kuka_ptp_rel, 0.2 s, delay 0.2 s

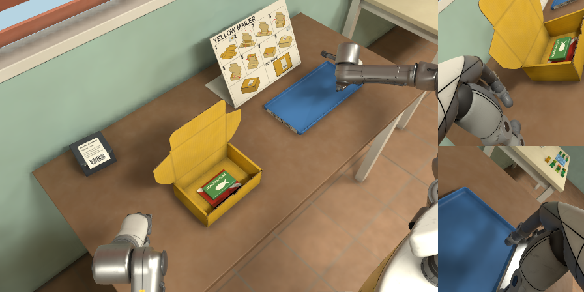R joints 76 85 -92 89 65 -80 112, 622 -671 868, 0 0 -100, 8 -100 0, 85, tips 10 -1 135, 24 89 140, 7 112 135, -11 111 131. L joints 40 77 -18 116 96 -65 -4, 607 332 973, 9 -10 -99, -66 73 -14, 10, tips 17 -32 122, 18 -70 124, 7 -47 80, -11 -43 71. Torso joints 586. Base. Camera 187 486 1901, 43 -43 -79, -71 -70 0

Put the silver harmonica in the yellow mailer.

R: PTP_REL {A1 1.00, A2 0.64, A3 0.58, A4 0.37, A5 0.43, A6 -1.12, A7 -1.10}
R: GRIP(70.1)
L: PTP_REL {A1 -0.06, A2 0.03, A3 0.03, A4 0.03, A5 0.01, A6 0.04, A7 -0.01}
L: GRIP(9.9)
